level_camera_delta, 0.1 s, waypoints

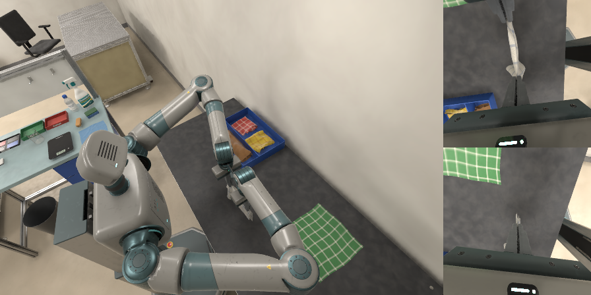R -12 986 448, 0 100 0, -86 0 -51, 2. L -91 986 579, 0 100 0, -86 0 -51, 2. Base. Camera 1150, -10 77 63, 99 13 0

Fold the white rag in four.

R500500500500500500498 L500500500500500500498 B500499500
